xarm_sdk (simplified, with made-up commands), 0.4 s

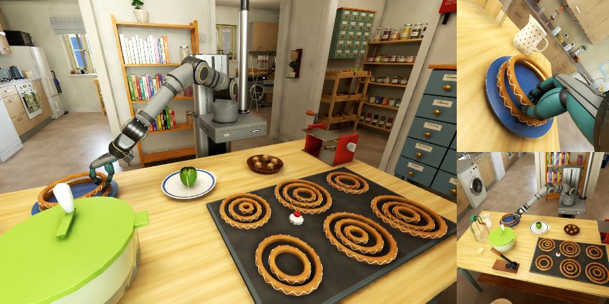R 325 -555 58, -2 -13 -99, -17 -98 13, 9, tips 14 29 104, 18 50 105, 3 51 105. Base. Camera 1024 -396 433, -84 36 -41, 39 92 -1
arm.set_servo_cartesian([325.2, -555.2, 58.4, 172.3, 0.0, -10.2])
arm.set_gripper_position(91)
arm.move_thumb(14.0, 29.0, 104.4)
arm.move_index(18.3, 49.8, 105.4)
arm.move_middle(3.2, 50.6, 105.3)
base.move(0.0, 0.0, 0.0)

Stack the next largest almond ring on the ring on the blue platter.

arm.set_servo_cartesian([324.9, -554.6, 43.3, 172.7, -0.1, -10.1])
arm.set_gripper_position(0)
arm.move_thumb(15.9, 48.1, 97.3)
arm.move_index(17.0, 35.8, 99.4)
arm.move_middle(3.6, 42.4, 101.5)
